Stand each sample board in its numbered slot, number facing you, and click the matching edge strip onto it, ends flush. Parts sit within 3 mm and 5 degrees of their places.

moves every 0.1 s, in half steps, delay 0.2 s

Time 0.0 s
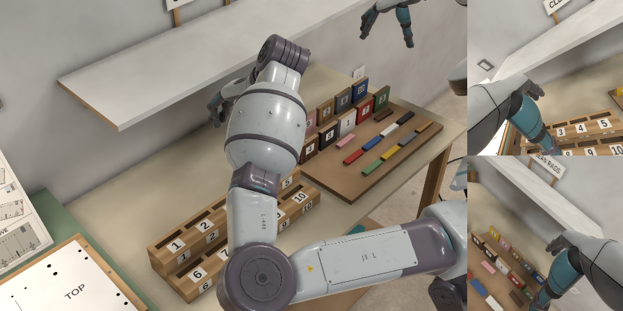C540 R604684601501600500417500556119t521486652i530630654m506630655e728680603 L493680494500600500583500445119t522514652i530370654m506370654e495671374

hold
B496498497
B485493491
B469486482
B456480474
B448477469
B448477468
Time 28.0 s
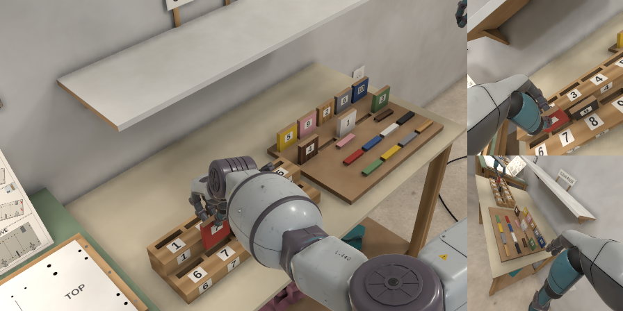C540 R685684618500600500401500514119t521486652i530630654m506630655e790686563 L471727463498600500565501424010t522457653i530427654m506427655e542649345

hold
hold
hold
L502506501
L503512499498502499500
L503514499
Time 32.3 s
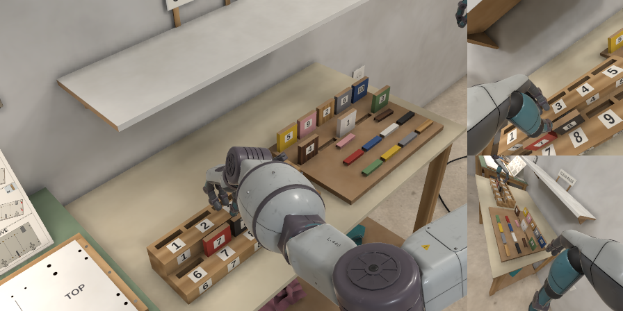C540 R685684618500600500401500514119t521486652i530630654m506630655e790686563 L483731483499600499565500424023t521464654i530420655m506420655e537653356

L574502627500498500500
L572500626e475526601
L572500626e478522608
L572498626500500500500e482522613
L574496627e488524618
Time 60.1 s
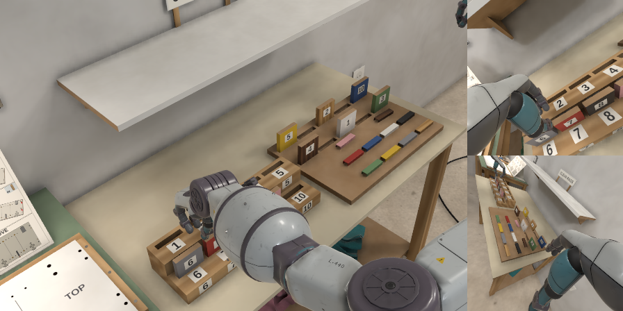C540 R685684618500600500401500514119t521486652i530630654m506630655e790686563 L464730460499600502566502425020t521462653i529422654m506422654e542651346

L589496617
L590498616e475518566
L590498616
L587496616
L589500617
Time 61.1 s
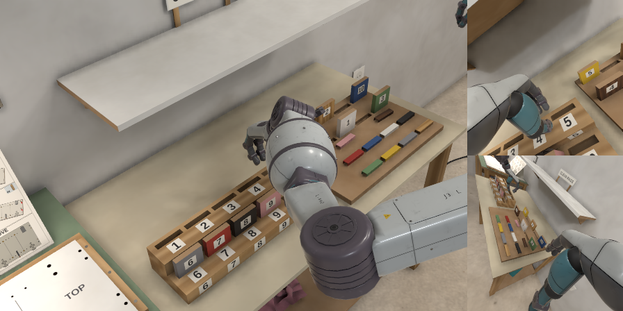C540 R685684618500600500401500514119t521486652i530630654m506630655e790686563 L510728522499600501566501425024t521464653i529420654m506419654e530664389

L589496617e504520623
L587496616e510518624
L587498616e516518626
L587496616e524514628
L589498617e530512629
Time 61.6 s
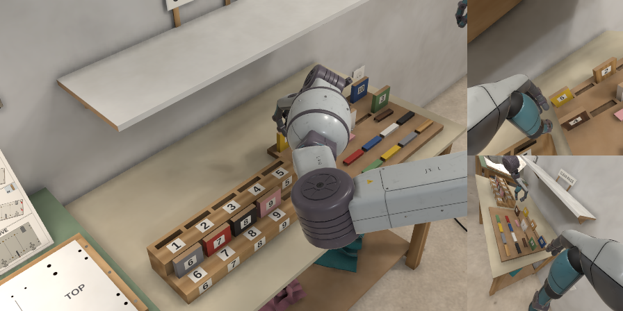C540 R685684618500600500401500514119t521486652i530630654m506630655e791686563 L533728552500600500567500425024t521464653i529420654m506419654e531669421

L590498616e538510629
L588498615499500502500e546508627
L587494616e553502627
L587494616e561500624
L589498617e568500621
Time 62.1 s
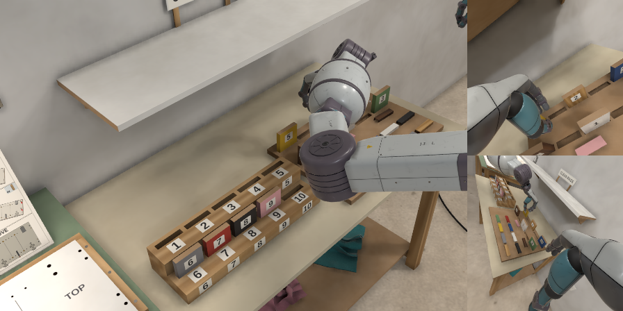C540 R685684618500600500401500514119t521486652i530630654m506630655e790686563 L553727579500600499567499426024t521464653i529420654m506419654e539671447

L589498617e577498617
L587500616e583496614
L585500615e591490610
L585506611e592468608
L575508600e588464594
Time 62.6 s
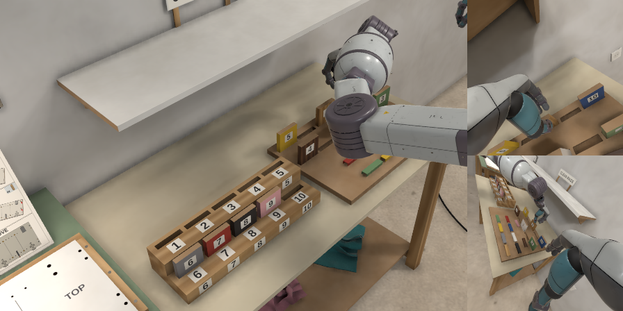C540 R685684618500600500401500514119t521486652i530630654m506630655e791686563 L578726611500600499567499426024t521464653i529420654m506419654e562670484

L562510583e583478575
L543518558e565500550
L524520538e545506529
L507528516e522512513
L501530505
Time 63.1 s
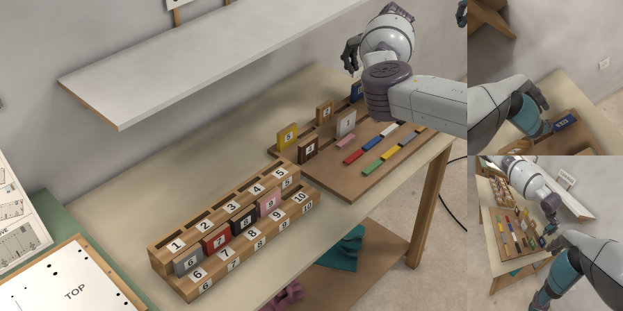C540 R685684618500600500401500514119t521486652i530630654m506630655e791686563 L594729633500600498567499425024t521464653i529420654m506419654e582665502

L498522499
hold
hold
hold
hold
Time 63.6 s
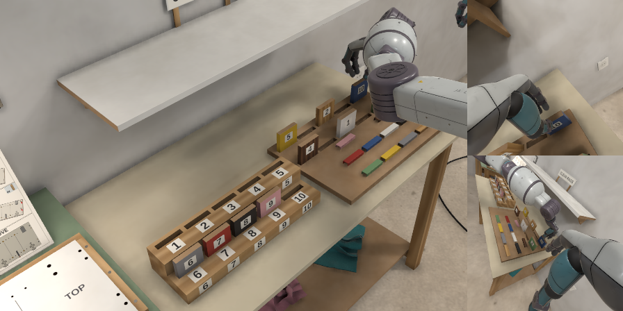C540 R685684618500600500401500514119t521486652i530630654m506630655e790686563 L595734634500600499567500425024t521464653i529420654m506419654e583667502

L498508499
L498518499500498500500
L498526499
L500526500t500498500m500501500
L497524501t500495500i500503500m500504500
L500520500t500495500
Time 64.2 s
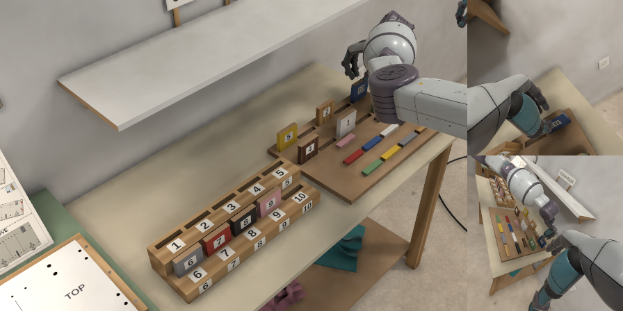C540 R685684618500600500401500514119t521486652i530630654m506630655e790686563 L595738634500600499567500426024t521464653i529420654m506419654e584670502

L500514500t500495500i500504500m500504500
Lt500496500i500504500m500504500
Lt500496500m500504500
L500500500t500501500i500504500m500499500
Lt501494498i500502499m500501499
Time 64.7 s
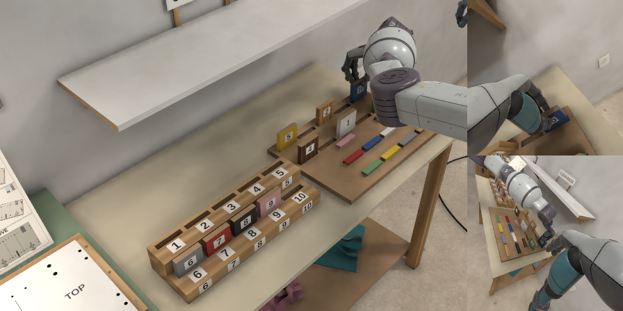C540 R685684618500600500401500514119t521486652i530630654m506630655e790686563 L594741634500600500567500426013t521458653i529425654m506425654e585671502

Lt501488496i500505498m500503499
Lt502482494i500508497m500505498
Lt501484495i500509497
L500496500
L500488500t501486496
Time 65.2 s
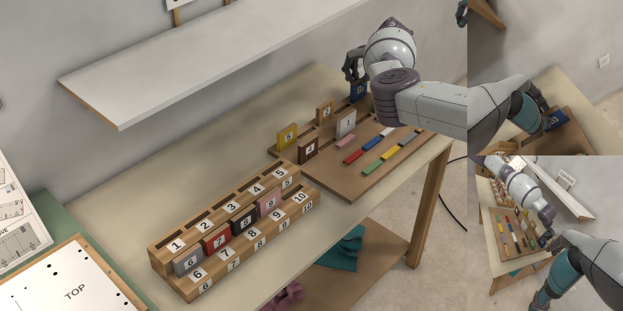C540 R685684618500600500401500514119t521486652i530630654m506630655e790686563 L594742634500600500567500426011t522456653i529426654m506425654e585671502

L500480500
L500474500
L500472500e489482498
L500474500e489482498
L500484500e494490499
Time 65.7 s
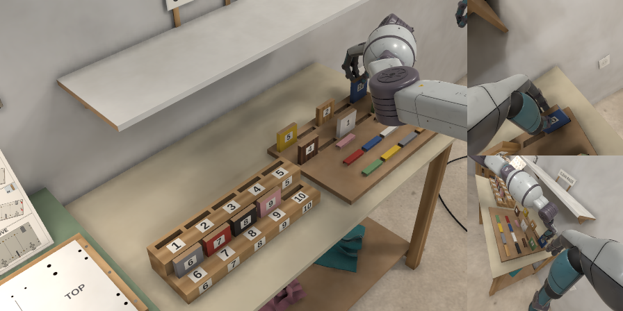C540 R685684618500600500401500514119t521486652i530630654m506630655e790686563 L594737634500600500567500426010t522456653i530426654m506425654e584669502

Le501498498
hold
hold
L492488490
L483474478
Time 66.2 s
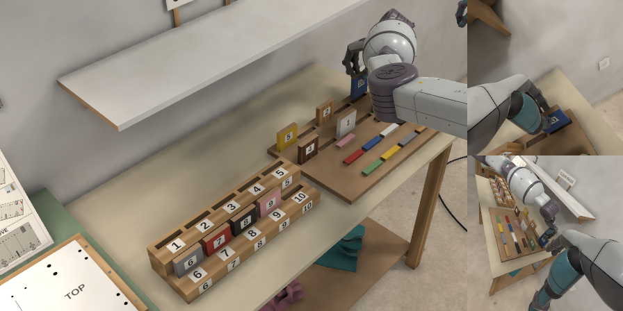C540 R685684618500600500401500514119t521486652i530630654m506630655e790686563 L594735634500600500567500426010t522456653i530426654m506425654e583668502

L469460458
L459460439e425486446
L445458416e405482425
L437456398e398484409
L434460387500500500500e398488398
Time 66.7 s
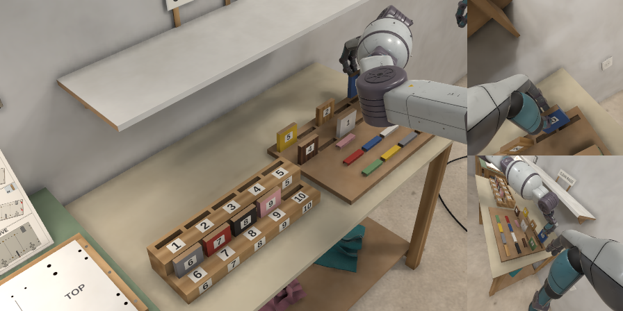C540 R685684618500600500401500514119t521486652i530630654m506630655e790686563 L589728626499600500567501426010t522456653i530426654m506425654e573666495

L435464382e406490391
L437472379e415490389
L437474379498500499500e424488385
L438480377e430490382
L439480376498502499500e438490377
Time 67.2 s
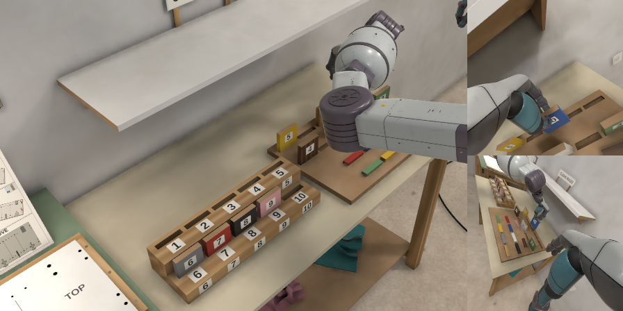C540 R685684618500600500401500514119t521486652i530630654m506630655e790686563 L572718596498600502567502426010t522456653i530426654m506425654e545663464

L440486374e444490374
L440488374499500502500e453488372
L440492374e462490368
L442496375500500500500e469490363
L442498375e477488361
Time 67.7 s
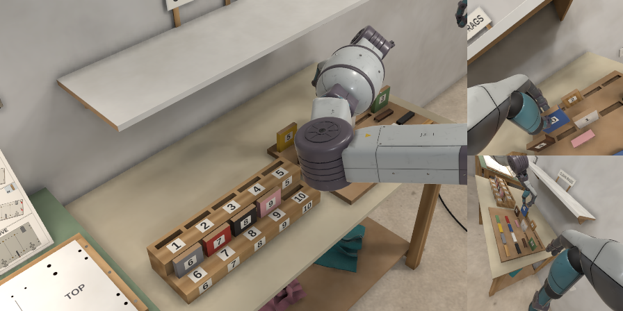C540 R685684618500600500401500514119t521486652i530630654m506630655e790686563 L556714564497600503567504426010t522456653i530426654m506425654e531661432

L440506374e485488361
L436506376e492486360
L435512378500500500500e501486361
L435518385e510488369
L435524394e516488382
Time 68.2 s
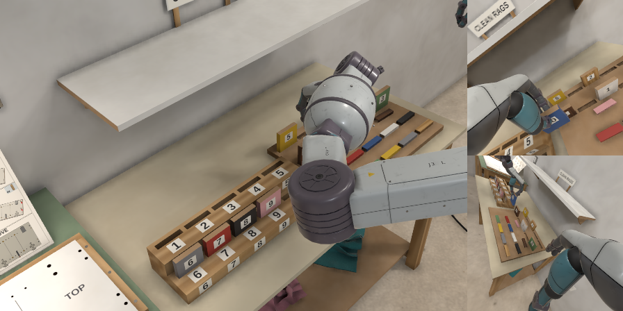C540 R685684618500600500401500514119t521486652i530630654m506630655e790686563 L541714533497600503567505425010t522456653i530426654m506425654e528658396

L439532418498500499500e516492410
L449538442
L464540467
L477544484
L489540496
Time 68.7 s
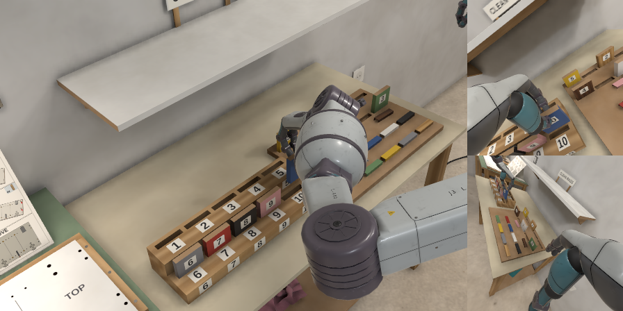C540 R685684618500600500401500514119t521486652i530630654m506630655e790686563 L526722511497600503566505425010t522456653i530426654m506425654e531657374

L496534500
L500518500
L500506500i500510497m501506498
hold
hold
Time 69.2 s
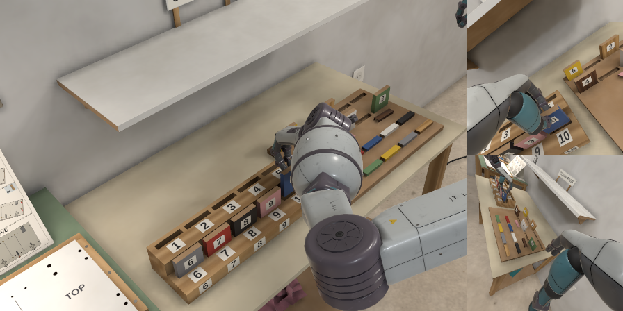C540 R685684618500600500401500514119t521486652i530630654m506630655e790686563 L524730510497600503566504425010t522456653i530426654m506425654e532659374

hold
L500506500
L500510500
L500512500
L500510500
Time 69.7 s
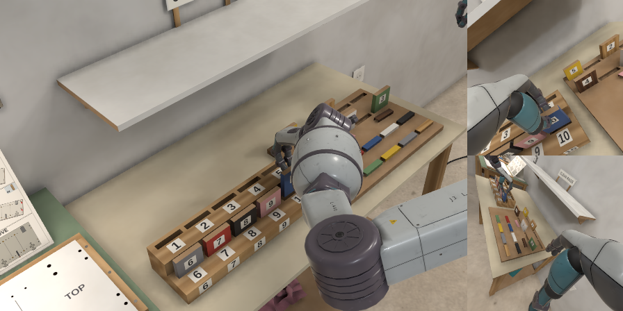C540 R685684618500600500401500514119t521486652i530630654m506630655e790686563 L524730510497600503566504425010t522456653i530426654m506425654e532660374

L500510500
L500508500
L500508500
L500508500
L500506500
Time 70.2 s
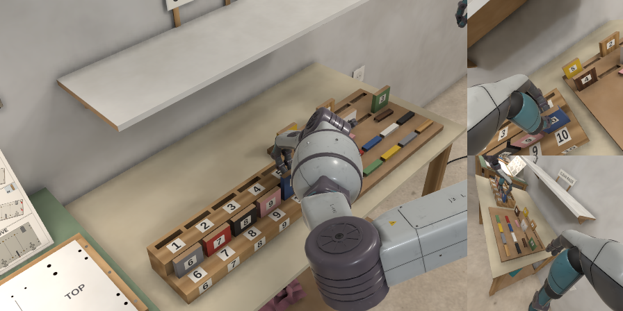C540 R685684618500600500401500514119t521486652i530630654m506630655e790686563 L524733510497600503566504425010t522456653i530426654m506425654e532661374

hold
hold
L502508501e498496503
L502516501
L500520500
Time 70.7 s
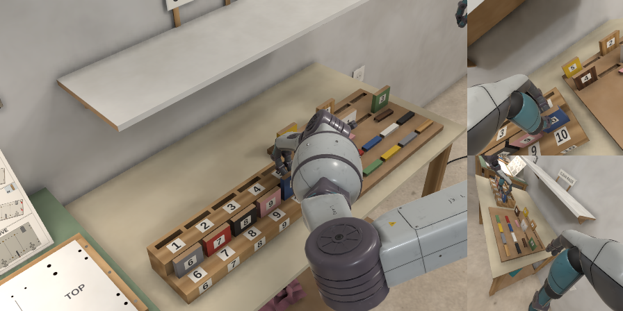C540 R685684618500600500401500514119t521486652i530630654m506630655e790686563 L524735510497600503567504425010t522456653i530426654m506425654e532661375

L499518497
L500512500
L500508500t501490497i500507498m500504498
Lt500496499i500502499m500501499
Lt500501500i500499500m500499500
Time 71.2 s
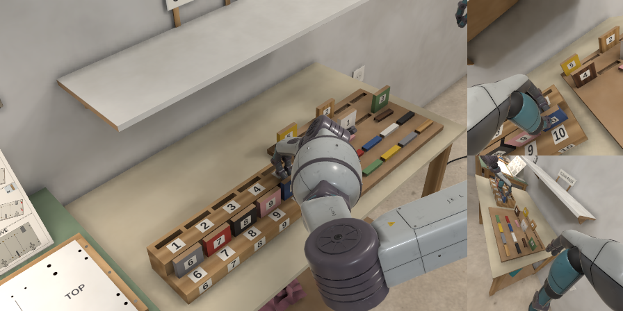C540 R685684618500600500401500514119t521486652i530630654m506630655e790686563 L524738510497600503566505425010t522456653i530426654m506425654e532663375

L500498500
Lt500501500m500499500
Li500499500m500499500
Lt500502500i500497500m500497500
Lm500498500
Lt500502500i500499500m500499500
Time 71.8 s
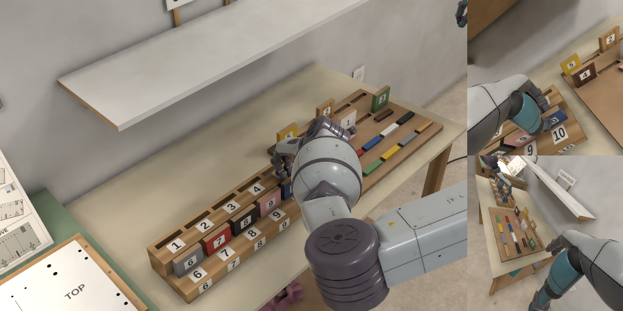C540 R685684618500600500401500514119t521486652i530630654m506630655e790686563 L524738510497600503566505425015t522458653i530424654m506423654e532663375

Lt500502500
Lt500502500
hold
L500496500
L500486500
L500476500
L500470500
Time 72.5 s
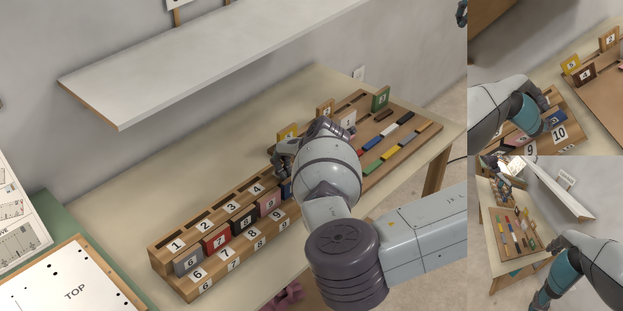C540 R685684618500600500401500514119t521486652i530630654m506630655e790686563 L524738510497600503566505425020t521462653i530422654m506422654e532662375

L500470500
L500480500
hold
hold
hold
